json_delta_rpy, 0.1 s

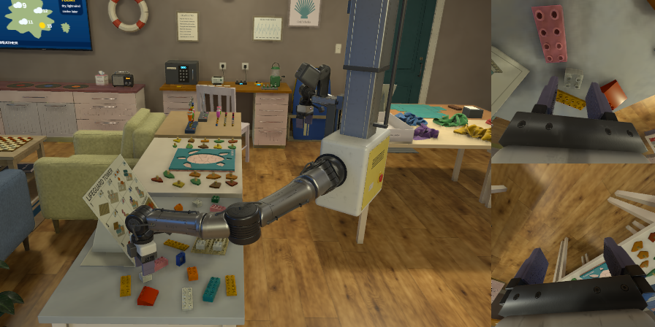R 420 -420 292, 0 0 -100, 0 100 0, 94. L 421 720 50, 0 0 -100, -94 35 0, 48. Base. Camera -439 1446 832, 51 -78 -36, -83 -56 2

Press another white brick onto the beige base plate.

{"left": {"position": {"x": -0.1, "y": 0.1, "z": -4.8}, "rotation": {"roll": 0.4, "pitch": -0.3, "yaw": 0.5}}}
